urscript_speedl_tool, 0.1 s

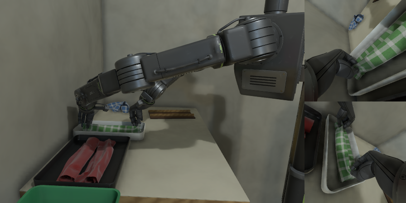R -61 322 909, 3 100 8, -73 -4 68, 0, tips 14 37 103, 17 48 106, 3 44 104, -11 41 103, -23 42 92. L -269 335 899, -20 98 6, 13 9 -99, 0, tips 13 -40 102, 18 -50 106, 3 -50 104, -11 -45 102, -24 -47 92. Base. Camera 373, 1 24 97, 100 -2 0

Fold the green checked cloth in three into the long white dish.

speedl(in_tool([-0.026, 0.023, 0.029, 0.03, -0.12, 0.13]), a=5) # right
rq_move(255) # right
set_thumb([0.000, 0.000, 0.000]) # right
set_index([0.000, 0.000, 0.000]) # right
set_middle([0.000, 0.000, 0.000]) # right
set_ring([0.000, 0.000, 0.000]) # right
set_little([0.000, 0.000, 0.000]) # right
speedl(in_tool([0.002, -0.011, 0.012, -0.12, 0.08, 0.12]), a=5) # left
rq_move(255) # left
set_thumb([0.000, 0.000, 0.000]) # left
set_index([0.000, 0.000, 0.000]) # left
set_middle([0.000, 0.000, 0.000]) # left
set_ring([0.000, 0.000, 0.000]) # left
set_little([0.000, 0.000, 0.000]) # left
set_base([0.000, 0.000, 0.00])
